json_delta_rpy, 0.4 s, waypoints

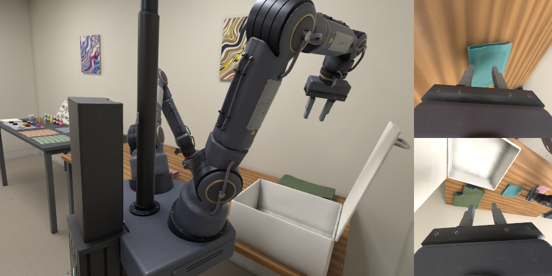R 438 -232 483, 27 34 -90, -68 73 7, 39. L 424 325 82, 47 -4 -88, 86 23 45, 42. Base. Camera -289 -577 550, 62 75 -23, 78 -62 8

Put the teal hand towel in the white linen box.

{"right": {"position": {"x": -0.2, "y": 95.6, "z": -57.0}, "rotation": {"roll": -2.9, "pitch": -1.8, "yaw": 11.4}, "grip": 0.39}, "left": {"rotation": {"roll": -0.1, "pitch": 0.0, "yaw": 0.0}}, "base": {"forward": 0.0, "left": -0.1, "turn_left": 0.0}}
